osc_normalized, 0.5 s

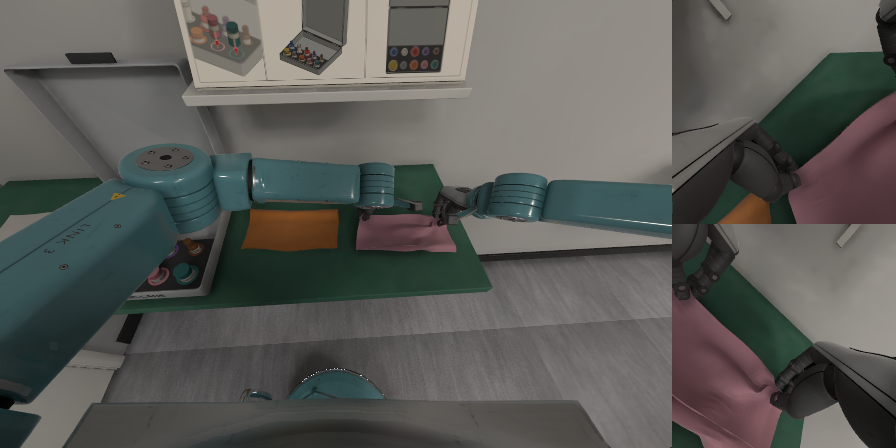R 523 -270 29, 0 0 -100, 100 4 0, 2, tips 16 39 123, 22 56 125, 4 57 125. L 548 -76 31, 0 0 -100, -100 -3 0, 0, tips 16 -31 124, 22 -44 123, 5 -42 123. Base. Camera 176 0 489, 59 0 -81, 0 -100 0

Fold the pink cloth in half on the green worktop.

[0.010, 0.000, -0.009, 0.000, 0.000, 0.000, 1.00, 0.000, 0.000, 0.000, 0.000, 0.000, 0.000, 0.000, 0.000, 0.000, 0.015, 0.000, -0.020, 0.000, 0.000, 0.000, 1.00, 0.000, 0.000, 0.000, 0.000, 0.000, 0.000, 0.000, 0.000, 0.000, 0.000, 0.000, 0.000]
